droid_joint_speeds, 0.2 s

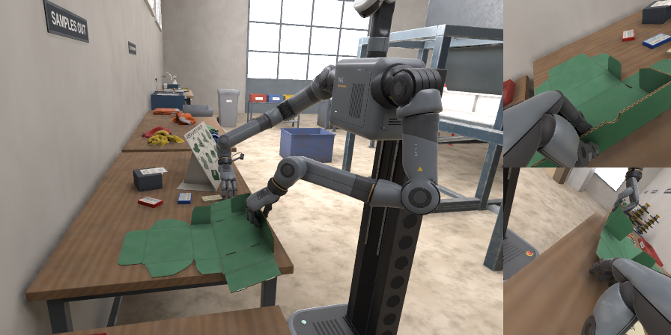R joints 20 58 -40 74 108 -64 -96, 465 -355 12, 0 3 -100, 3 100 3, 96, tips 17 -26 116, 30 119 116, 6 120 117, -19 120 113. L joints -4 22 -39 116 6 -67 46, 440 61 91, -16 -26 -95, -99 7 14, 0, tips 17 -33 122, 24 -48 124, 6 -48 123, -13 -47 120. Torso joints 790. Base. Camera 696 970 563, -23 -93 -30, -97 23 4

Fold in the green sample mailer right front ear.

[-0.01, -0.03, -0.03, 0.11, -0.07, 0.08, 0.12, 0.00, 0.000, 0.000, 0.000, 0.000, 0.000, 0.000, 0.000, 0.000, 0.000, 0.000, 0.000, 0.000, 0.02, 0.00, 0.01, 0.02, 0.04, -0.06, -0.01, 1.00, 0.000, 0.000, 0.000, 0.000, 0.000, 0.000, 0.000, 0.000, 0.000, 0.000, 0.000, 0.000, 0.000, 0.000, 0.000, 0.00]
